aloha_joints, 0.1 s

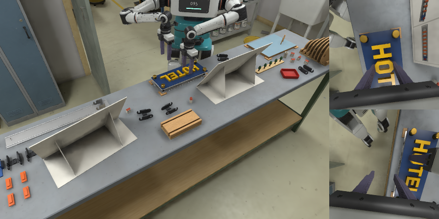R joints 81 39 -74 112 87 -102 121, 410 -150 113, 0 0 -100, 76 65 0, 72. L joints 101 9 -110 84 -77 73 22, 467 4 55, 0 0 -100, 76 65 0, 63. Torso joints 380. Base. Camera 1714 61 940, -69 -12 -71, -16 99 -1
[1.761, 0.152, -1.926, 1.458, -1.336, 1.277, 0.377, 0.49, 1.409, 0.686, -1.292, 1.963, 1.522, -1.780, 2.117, 0.56, 0.380, 0.000, 0.000, 0.000]

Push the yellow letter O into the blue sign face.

[1.755, 0.152, -1.929, 1.457, -1.341, 1.270, 0.378, 0.40, 1.409, 0.686, -1.292, 1.963, 1.522, -1.780, 2.117, 0.56, 0.380, 0.000, 0.000, 0.000]
